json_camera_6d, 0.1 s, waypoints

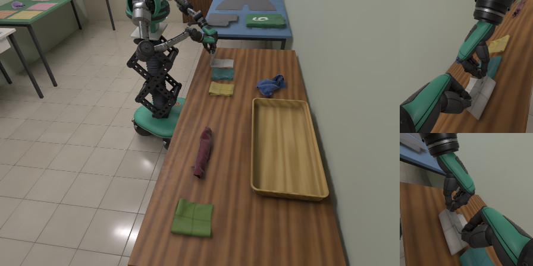R 71 -556 1824, 23 64 73, 84 -51 19, 0, tips 12 40 125, 17 52 126, 3 53 126, -13 47 122, -27 49 109. L 81 -610 1884, 19 83 52, -67 -28 69, 0, tips 12 -41 125, 17 -52 126, 3 -51 126, -12 -45 120, -28 -49 110. Base. Camera 1680, -3 -75 -66
{"right": {"position": [0.071, -0.556, 1.824], "rotation": [-0.498, -0.567, 0.656, 0.836, -0.514, 0.191], "gripper": 0.000, "thumb": [0.012, 0.040, 0.125], "index": [0.017, 0.052, 0.126], "middle": [0.003, 0.053, 0.126], "ring": [-0.013, 0.047, 0.122], "little": [-0.027, 0.049, 0.109]}, "left": {"position": [0.081, -0.610, 1.884], "rotation": [-0.718, 0.475, -0.508, -0.671, -0.278, 0.688], "gripper": 0.000, "thumb": [0.012, -0.041, 0.125], "index": [0.017, -0.052, 0.126], "middle": [0.003, -0.051, 0.126], "ring": [-0.012, -0.045, 0.120], "little": [-0.028, -0.049, 0.110]}, "base": [0.000, 0.000, 0.000]}

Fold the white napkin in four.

{"right": {"position": [0.099, -0.556, 1.819], "rotation": [-0.497, -0.564, 0.660, 0.828, -0.536, 0.166], "gripper": 0.000, "thumb": [0.017, 0.065, 0.114], "index": [0.020, 0.036, 0.119], "middle": [0.005, 0.046, 0.122], "ring": [-0.013, 0.047, 0.122], "little": [-0.027, 0.049, 0.109]}, "left": {"position": [0.109, -0.610, 1.878], "rotation": [-0.715, 0.482, -0.507, -0.667, -0.251, 0.701], "gripper": 0.000, "thumb": [0.018, -0.067, 0.114], "index": [0.020, -0.037, 0.120], "middle": [0.005, -0.044, 0.122], "ring": [-0.012, -0.045, 0.120], "little": [-0.028, -0.049, 0.110]}, "base": [0.000, 0.000, 0.000]}
